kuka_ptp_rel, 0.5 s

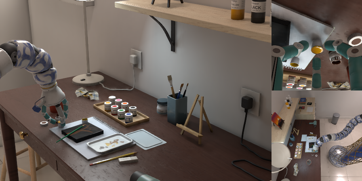R joints -32 13 -29 14 -42 -31 -68, 394 528 41, 10 26 -96, -65 75 13, 34, tips 0 -26 147, 22 12 146, -22 12 146. Torso joints 557. Camera 997 -959 711, -19 92 -33, 98 19 -2

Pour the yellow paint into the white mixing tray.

PTP_REL {A1 0.09, A2 -0.07, A3 0.17, A4 -0.17, A5 0.23, A6 0.27, A7 0.19}
GRIP(32.5)
SET_thumb({thumb_x 0.0, thumb_y 3.3, thumb_z 0.7})
SET_index({index_x -2.3, index_y -1.3, index_z -0.4})
SET_middle({middle_x 2.3, middle_y -1.3, middle_z -0.4})
